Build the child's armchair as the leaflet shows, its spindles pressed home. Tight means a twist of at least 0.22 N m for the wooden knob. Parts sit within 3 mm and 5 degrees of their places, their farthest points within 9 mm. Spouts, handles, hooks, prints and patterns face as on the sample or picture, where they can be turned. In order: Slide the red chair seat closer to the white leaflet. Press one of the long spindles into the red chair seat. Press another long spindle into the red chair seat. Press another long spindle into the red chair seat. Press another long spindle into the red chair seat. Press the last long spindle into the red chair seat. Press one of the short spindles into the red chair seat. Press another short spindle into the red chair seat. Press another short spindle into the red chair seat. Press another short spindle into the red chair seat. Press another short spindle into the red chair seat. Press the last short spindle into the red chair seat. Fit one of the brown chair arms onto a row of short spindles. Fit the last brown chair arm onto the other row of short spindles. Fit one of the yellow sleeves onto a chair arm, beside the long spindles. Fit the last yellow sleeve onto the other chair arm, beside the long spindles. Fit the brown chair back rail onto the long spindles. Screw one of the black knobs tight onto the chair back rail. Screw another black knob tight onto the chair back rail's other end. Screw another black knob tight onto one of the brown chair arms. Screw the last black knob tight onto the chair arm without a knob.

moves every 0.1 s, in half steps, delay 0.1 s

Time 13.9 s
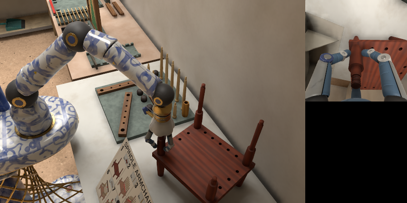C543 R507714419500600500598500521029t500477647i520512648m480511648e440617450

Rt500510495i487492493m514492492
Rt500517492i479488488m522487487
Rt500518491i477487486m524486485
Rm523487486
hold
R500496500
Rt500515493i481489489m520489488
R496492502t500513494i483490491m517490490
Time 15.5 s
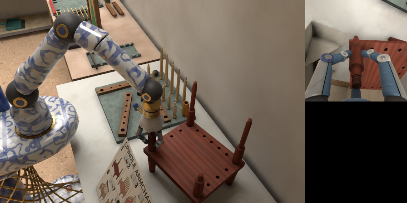C543 R495714424500600500598500520027t500479646i519512647m481511647e432609452

R461492517
R461492517500502500500
R461492517
R458492519
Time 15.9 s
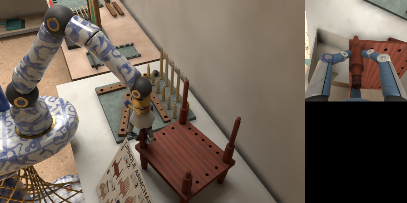C543 R487714428501600500598499519027t500479646i518512647m481510647e425605454

R458494519500502502500
R461494517m524488486
R463492517
R467492516
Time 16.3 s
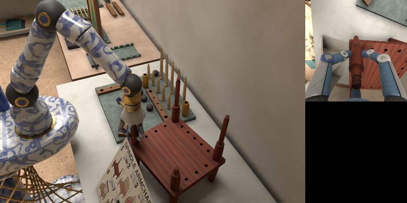C543 R479714432500600500598500518027t500479646i518512646m481511647e419601455

R473494512
R483494507
R492494503
R496494502
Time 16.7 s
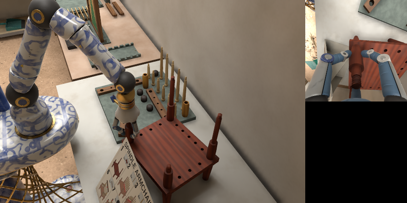C543 R475714434500600500598500518027t500479646i518512646m481511647e416599455

hold
Ri479485487m525488486
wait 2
R494494504
R487494507500496500500
R481492511500490500500
